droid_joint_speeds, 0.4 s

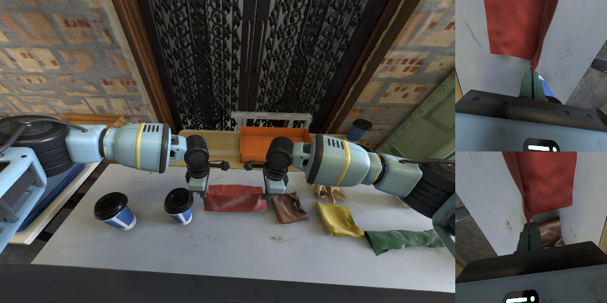R joints 96 32 -92 100 81 -85 -21, 447 -128 119, -10 0 -100, 100 0 -10, 2. L joints 108 27 -110 100 91 -71 -19, 445 110 117, -9 -1 -100, -100 1 9, 2. Torso joints 460. Base. Head 3 45. Camera 161 4 629, 71 4 -71, 5 -100 0

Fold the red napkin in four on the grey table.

[-0.12, -0.36, 0.02, -0.98, 0.11, 0.04, -0.63, 1.00, -0.26, -0.31, 0.06, -0.98, 0.21, -0.07, -0.68, 0.96, 0.002, 0.000, 0.000, 0.000, 0.00, 0.00]
